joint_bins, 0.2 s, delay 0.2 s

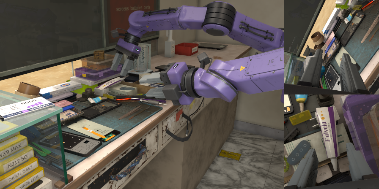R joints 114 -5 -69 70 110 -85 107, 627 -510 92, 43 4 -90, 52 -83 21, 51. L joints 120 21 56 98 -18 14 61, 606 -100 155, 58 -77 -26, -42 -1 -91, 32. Torso joints 547. Camera 775 547 378, -21 -91 -35, -97 23 0

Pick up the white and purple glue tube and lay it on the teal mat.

124 130 131 123 127 133 127 137 128 128 128 128 128 128 128 88 128
